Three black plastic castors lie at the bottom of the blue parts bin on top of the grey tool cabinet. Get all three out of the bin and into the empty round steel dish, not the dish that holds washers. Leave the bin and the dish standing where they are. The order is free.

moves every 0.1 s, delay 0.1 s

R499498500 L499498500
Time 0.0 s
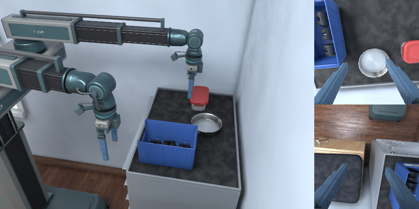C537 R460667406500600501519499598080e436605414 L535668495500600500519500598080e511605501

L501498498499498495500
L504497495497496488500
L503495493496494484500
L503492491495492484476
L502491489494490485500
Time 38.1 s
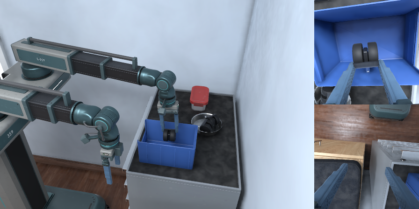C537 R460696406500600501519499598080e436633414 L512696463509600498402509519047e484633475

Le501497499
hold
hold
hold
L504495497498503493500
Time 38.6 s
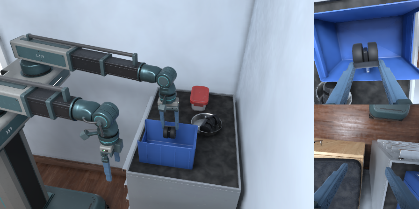C537 R460693406500600501519499598080e436630414 L512693463508600498402509519047e484630475

L510493494496507486500
L511490493495510484500
L511489492496511485500
L512488493498512486500
L512487494499512486500
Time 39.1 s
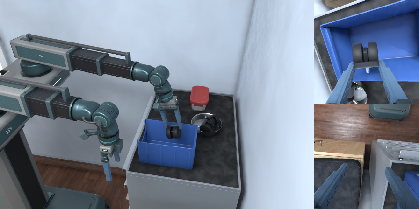C537 R459693406500600501519499598080e436630414 L517690460528595490410530530047e477630477

L513487497500513487500
L513486499501514487500
L514486502503513487500
L514486504504513488500
R499498500 L515486507505513488500
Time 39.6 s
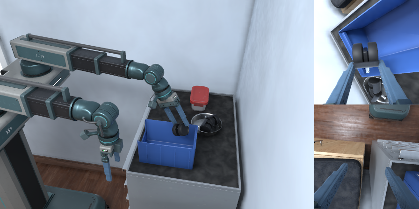C537 R460693406500600501519499598080e436630414 L525684459548586481430550551047e472630481

L515486509506513488500
L515487512507512488500
L516488513508512489500
L516488514509512489500
L516489515510512490500
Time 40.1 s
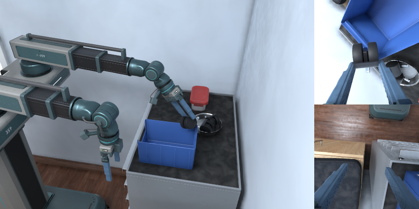C537 R460693406500600501519499598080e436630414 L534678463560577478457555571047e473630487

L515493516512512492500
L515496517513512494500
L514500519514512497500
L513504519514512500500
L512507519514512502500
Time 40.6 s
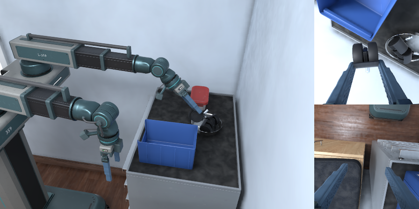C537 R460693406500600501519499598080e436630414 L543676472565573480482540590047e478630493

L511508519513512504500
L510509518512512505500
L510510518512513506500
L509510517511513507500
L508510517510513508500
